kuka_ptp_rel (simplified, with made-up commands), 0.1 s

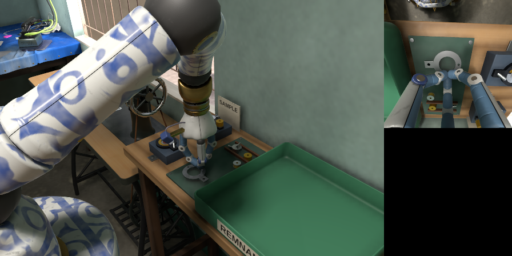R joints 25 56 52 102 -57 52 -4, 522 99 35, 0 0 -100, 54 84 0, 1, tips 0 -8 145, 8 3 145, -8 4 145. Torso joints 519. Base. Camera 47 -451 588, 54 65 -53, 75 -66 -5

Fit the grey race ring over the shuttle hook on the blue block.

PTP_REL {A1 0.22, A2 -0.45, A3 0.36, A4 0.04, A5 0.45, A6 0.36, A7 -0.26}
GRIP(0.0)
